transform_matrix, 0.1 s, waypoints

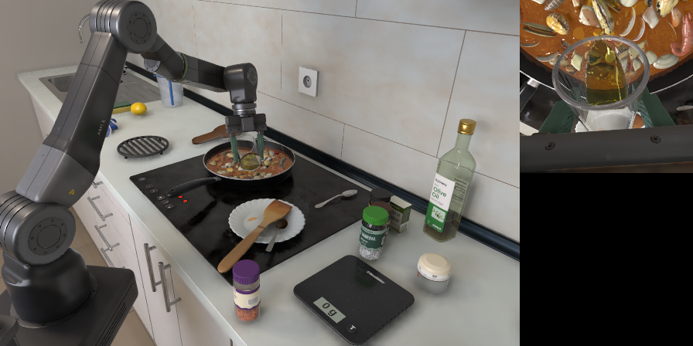R 518 -340 90, -31 -11 -94, 34 -94 0, 62. Camera -466 -513 573, 87 12 -47, 14 -99 -1
matrix: 0.885 0.342 -0.314 0.518 0.323 -0.940 -0.115 -0.340 -0.335 0.000 -0.942 0.090; gripper: 0.062

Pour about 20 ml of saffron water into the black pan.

matrix: 0.925 0.343 -0.165 0.513 0.338 -0.939 -0.058 -0.342 -0.175 -0.002 -0.985 0.104; gripper: 0.050
